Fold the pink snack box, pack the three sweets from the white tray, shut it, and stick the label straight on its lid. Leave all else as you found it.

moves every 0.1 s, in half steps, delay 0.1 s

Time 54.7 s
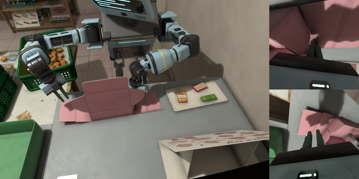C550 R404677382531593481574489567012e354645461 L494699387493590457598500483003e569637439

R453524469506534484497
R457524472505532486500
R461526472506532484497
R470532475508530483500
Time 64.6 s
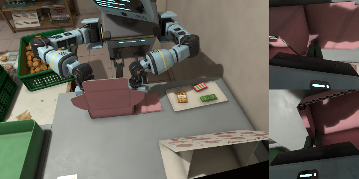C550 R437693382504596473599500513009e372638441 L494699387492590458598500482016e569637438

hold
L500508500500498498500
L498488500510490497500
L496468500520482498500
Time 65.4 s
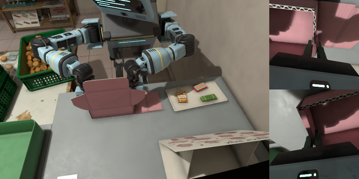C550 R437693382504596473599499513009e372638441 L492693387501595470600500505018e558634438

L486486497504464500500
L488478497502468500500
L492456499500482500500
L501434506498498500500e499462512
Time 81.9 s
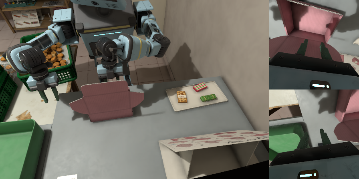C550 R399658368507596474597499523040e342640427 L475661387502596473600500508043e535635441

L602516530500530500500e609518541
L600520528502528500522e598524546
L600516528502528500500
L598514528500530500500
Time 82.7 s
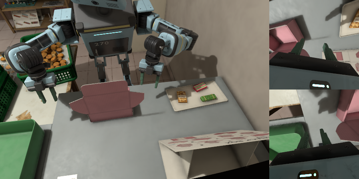C550 R399658368507596474597499523040e342640427 L520668399490596474593500464065e574644466

L600516528500528498500e555508572
L600516528500528500500e549504571
L600516528500530500500e543502571
L598516528500530500500e534504564
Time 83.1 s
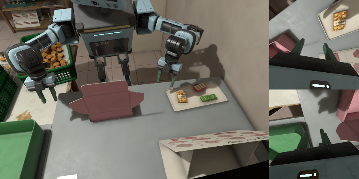C550 R398658368507596474597499523040e342640427 L541671406485596477583500445065e585645481

L600516530500528498500
L600518530500528498500
L600516528500530500500
L600516528500530500500
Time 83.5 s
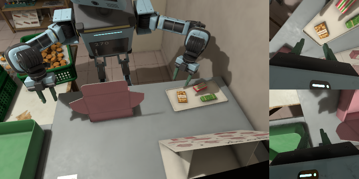C550 R398658368507596474597499523040e342640427 L563675412480596481569500428065e591646494

L598516530500528500500
L600516530500528498500
L598518530500528498500
L588524527500526500500
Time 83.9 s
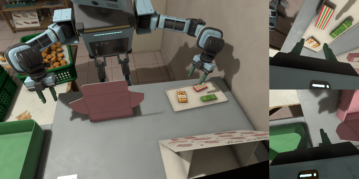C550 R398658368507596474597499523040e342640427 L587679419476596486550500414065e593647500

L559540516500518500500e503498510
L529552507500510498500e501506508
L510536503e501506508
Le500504504
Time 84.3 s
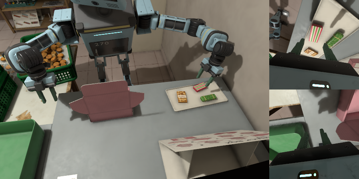C550 R398658368507596474597499523040e342640427 L593687421476596488544500410065e593648502

hold
hold
hold
hold
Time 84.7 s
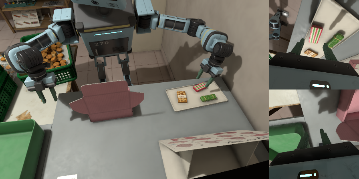C550 R398658368507596474597499523040e342640427 L593687421476596488545500410065e593648502

R500498500 L500500500
hold
hold
hold
L502524500
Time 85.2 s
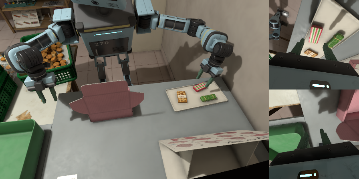C550 R398658368507596474597499523040e342640427 L593687421476596488545500410065e593648502

L504546502
L504546502
L502534500
L500520500
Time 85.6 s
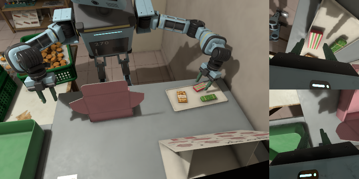C550 R399658368507596474597499523040e342640427 L594696421476596488545500410065e593650503

L500506498500500500497
L503500494
L505500490500500500497
L505506492
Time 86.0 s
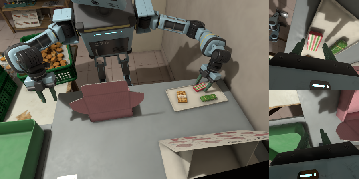C550 R398658368507596474597499523040e342640427 L595697420476596488545500410059e593651502

L502510496500500500497
hold
L500506500500500500497
hold
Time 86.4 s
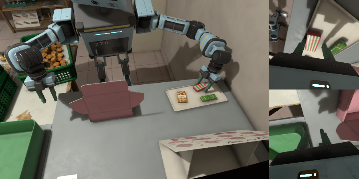C550 R398658368507596474597499523040e342640427 L595698419476596488545500410053e593651501

L500506498498500500497
hold
L500506498500500500497
hold
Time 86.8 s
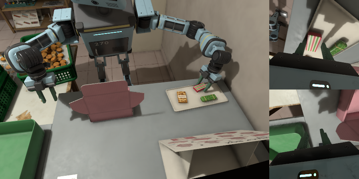C550 R398658368507596474597499523040e342640427 L595698419475596488545500411048e593651501

L500506498498500498497
L500504498498500498500
L500506500500500500497
hold
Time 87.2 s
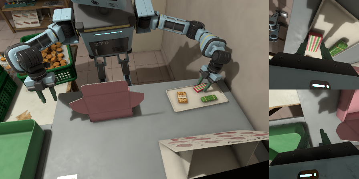C550 R398658368507596474597499523040e342640427 L595698419476596488545500410042e593651501

L500506500498500500497
hold
L500506498500500500497
hold
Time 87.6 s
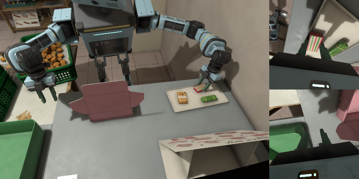C550 R398658368507596474597499523040e342640427 L595698419475596488545500411039e593651501

hold
hold
L500482500
L500456498
L494430497498498498500
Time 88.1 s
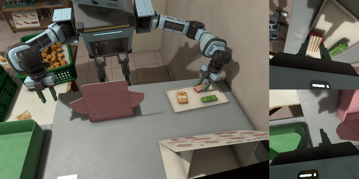C550 R399658368507596474597499523040e342640427 L595695419475596488545500410038e593650501

L480422494498496500500
L449442487500488500500e501480494
R500500500 L420472480500480500500
L404488476500476500500
